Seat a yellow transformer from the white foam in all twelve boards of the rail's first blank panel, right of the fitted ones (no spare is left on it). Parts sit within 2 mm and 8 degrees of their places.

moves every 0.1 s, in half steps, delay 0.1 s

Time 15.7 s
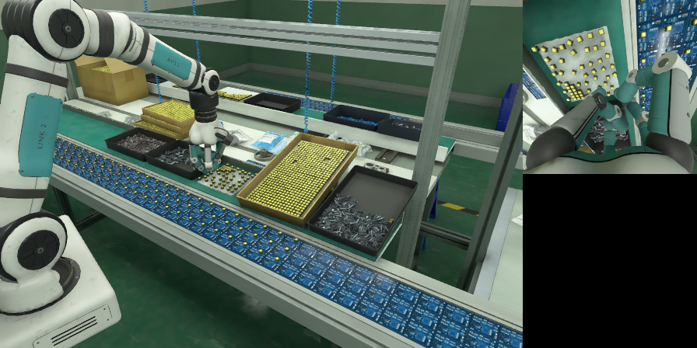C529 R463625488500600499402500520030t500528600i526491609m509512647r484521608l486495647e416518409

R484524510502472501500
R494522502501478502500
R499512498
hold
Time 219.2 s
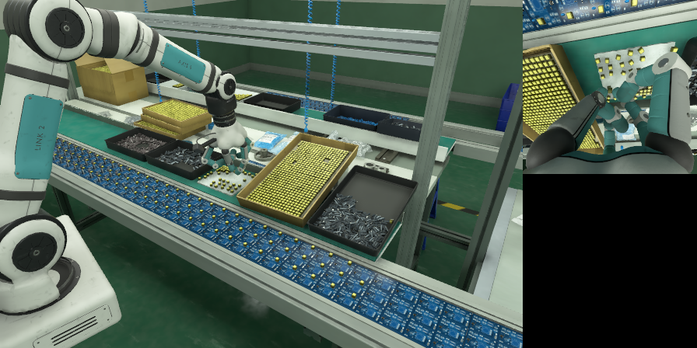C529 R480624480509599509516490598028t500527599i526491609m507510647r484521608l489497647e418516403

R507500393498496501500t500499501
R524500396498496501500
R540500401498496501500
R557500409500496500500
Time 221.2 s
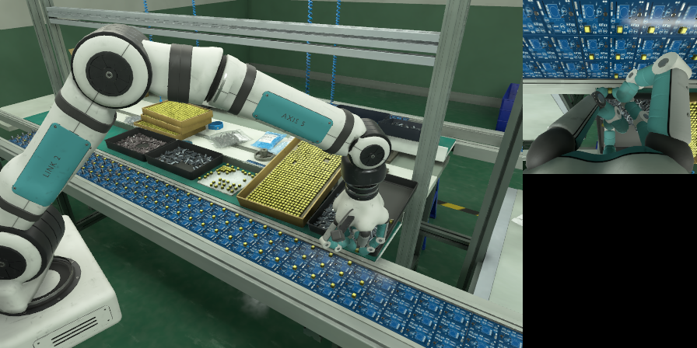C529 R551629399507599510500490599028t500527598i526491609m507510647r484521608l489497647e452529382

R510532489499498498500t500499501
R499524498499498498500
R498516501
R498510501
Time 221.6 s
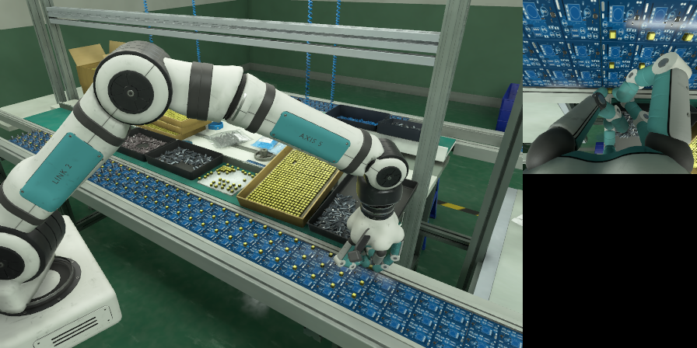C529 R555636395507599510498490599028t500527599i526491609m507510647r484521608l489497647e457533381

R498506501t500500499
hold
Rt500501499
hold
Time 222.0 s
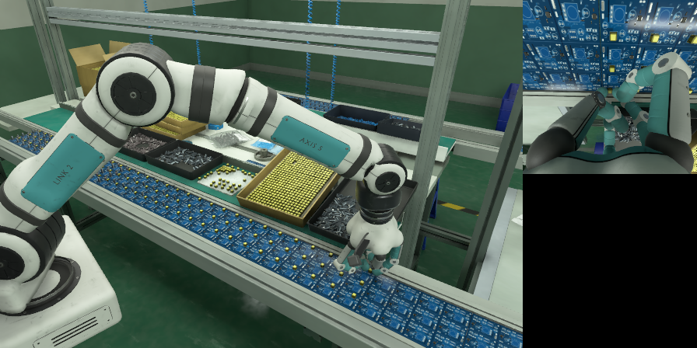C529 R555637395507599510498490599028t500527598i526491609m507510647r484521608l489497647e458534381

Rt500501500
hold
Rt500499501
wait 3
Rt500500499
R496498501
hold
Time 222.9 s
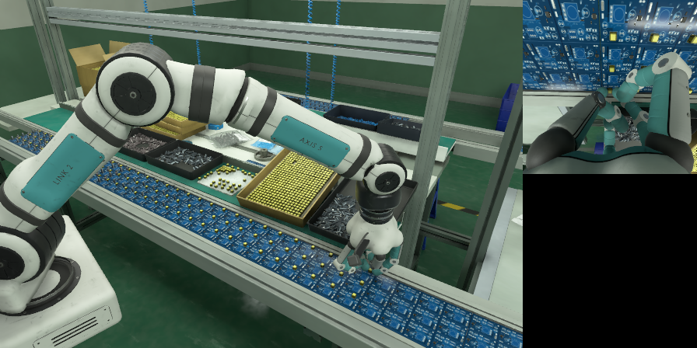C529 R555637395507599510498490599028t500527599i526491609m507510647r484521608l489497647e458534381

R496498501t500501500
R498498501
hold
Rt500499501
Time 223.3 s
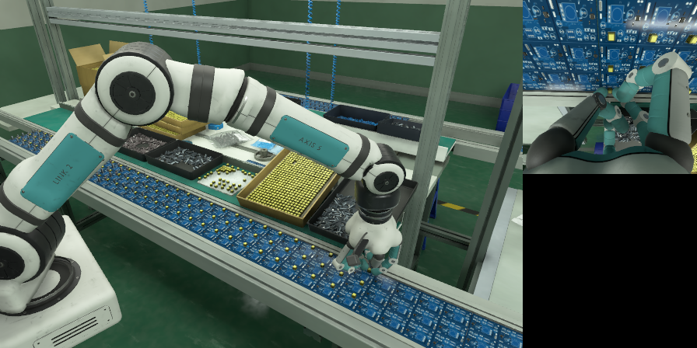C529 R555638395507599510498490599029t500528598i526491609m507510647r484521608l489497647e458534381

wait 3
Rt500500499m501500500l499500500
hold
Rt500501499
Rt500501500m500501500
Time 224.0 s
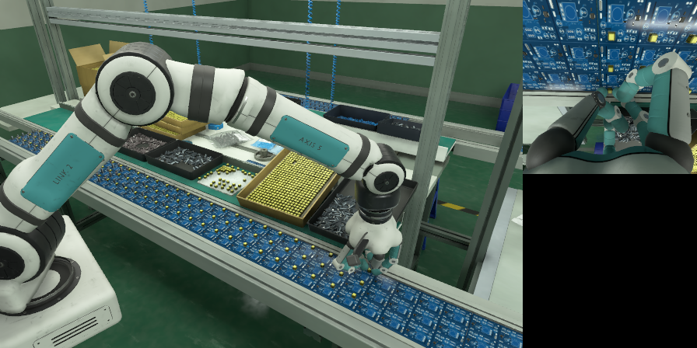C529 R555638395507599510498490599028t500527599i526491609m508510647r484521608l488496647e458534381

hold
Rm500501500
Rt500499501
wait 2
R498484499t500501501m501500499l498499499
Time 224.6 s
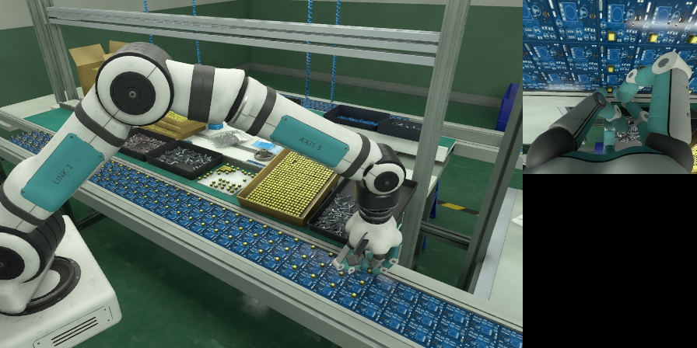C529 R555638395507599510498490599029t500527599i526491609m508511647r484521608l488496647e458534381

R498468501
R496442501498500501500
R486426504497502503500
R460422515495502503500
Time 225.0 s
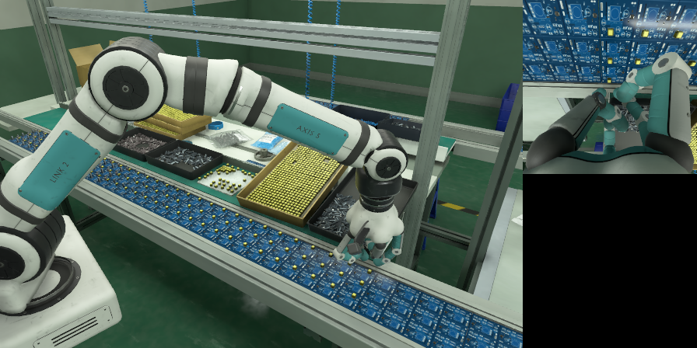C529 R555629395507599509498491600030t500528600i526491609m508511646r484521608l487496646e456532381

R432434524495502505500
R413450531495502505500
R407466531493502506500
R409476532
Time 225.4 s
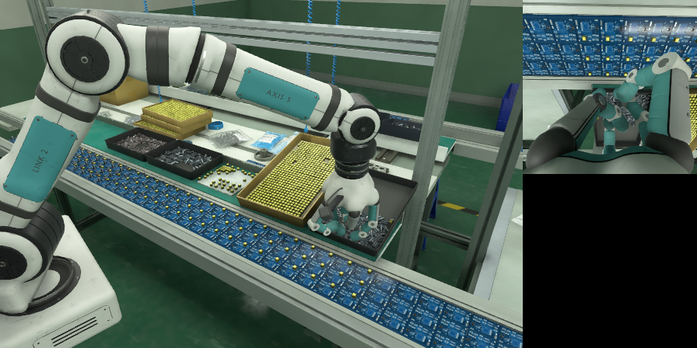C529 R540617400504600505500495600030t500528600i526491609m509511646r484521608l486496646e444523382

R418480528495500505500
R439486520493502506500
R460492515493502506500
R481496505
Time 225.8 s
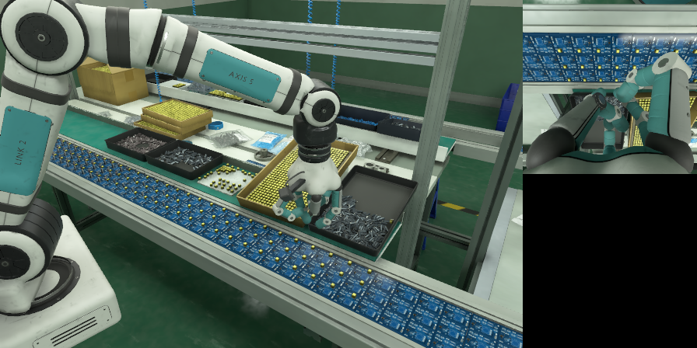C529 R525613405501600500501499600030t500528600i526491609m509511646r484521608l486496646e431516383

hold
hold
hold
Rm504506500l493498500
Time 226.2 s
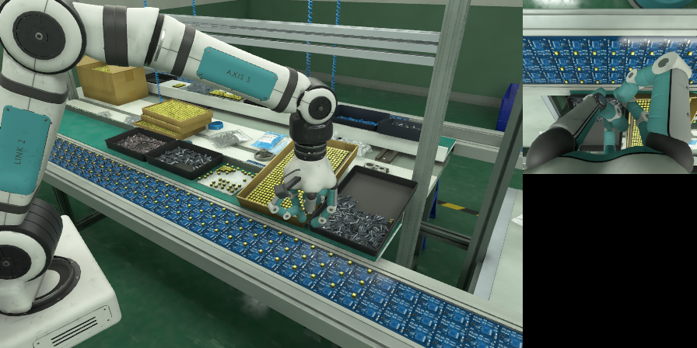C529 R523613406500600500501500600030t500528600i526491609m509511646r484521608l486496646e430516384

hold
Rm504506500
Rm504506500l493497500
Rm505507500l492497501
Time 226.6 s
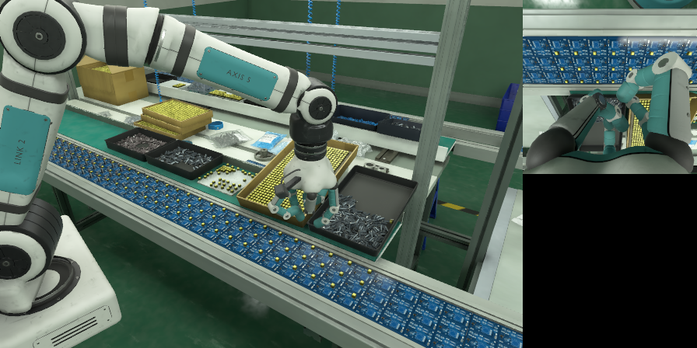C529 R523613406500600500501500600035t500528600i526491609m512517646r484521608l480494646e430516384

hold
hold
Rl499500500
hold
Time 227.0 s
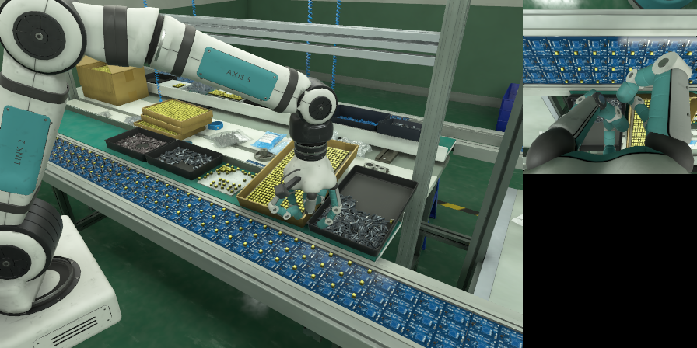C529 R523613406500600500501500600039t500528600i526491609m517523646r484521608l473491647e430516384

hold
hold
hold
hold
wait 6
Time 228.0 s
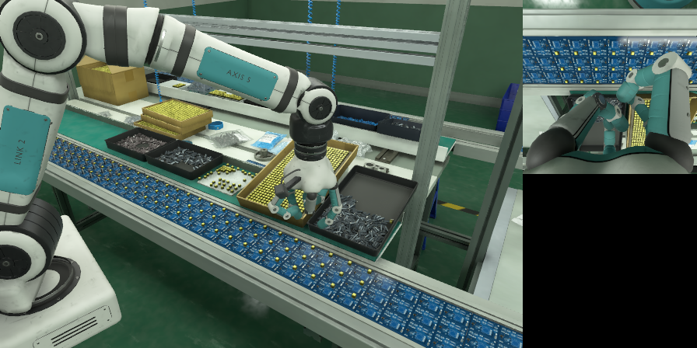C529 R523613406500600500501500600040t500528600i526491609m517523646r484521608l473491647e430516384

hold
hold
hold
hold
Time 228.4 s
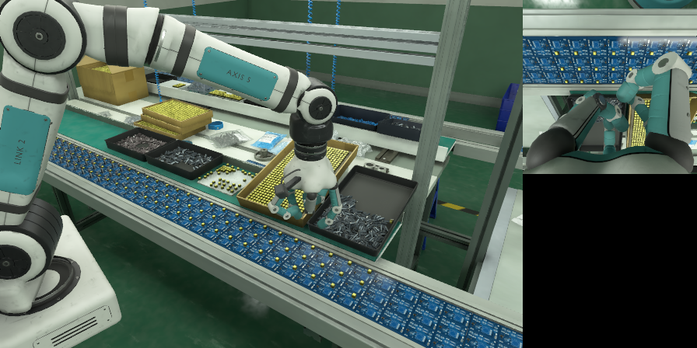C529 R523613406500600500501500600040t500528600i526491609m517523646r484521608l473491647e430516384

done
